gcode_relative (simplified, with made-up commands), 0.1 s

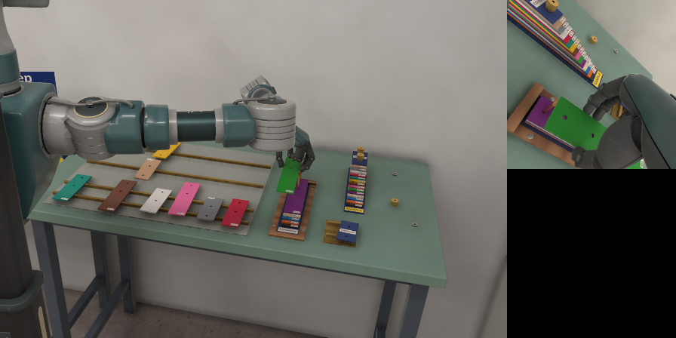R 412 -582 95, -5 0 -100, -19 -98 1, 42, tips 15 17 124, 24 74 125, 6 74 125, -9 40 63, -21 39 57. Base. Camera -862 -474 768, 88 0 -48, 2 -100 4

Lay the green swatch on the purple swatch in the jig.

G91 G1 X2.5 Y-8.1 Z-1.3 A-0.1 B0.5 C0.1 S27.2
